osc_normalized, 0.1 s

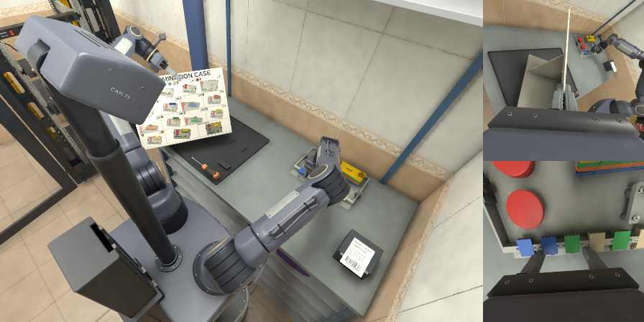R 629 -167 25, -1 0 -100, 1 -100 0, 74. L 441 486 347, 37 -65 -66, -43 -75 50, 3. Base. Camera -79 -349 902, 49 43 -76, 68 -73 2

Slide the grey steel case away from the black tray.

[-0.003, 0.004, 0.043, 0.000, 0.000, 0.000, -0.34, 0.000, 0.000, 0.000, 0.000, 0.000, 0.000, 1.00, 0.000, 0.000, 0.000]
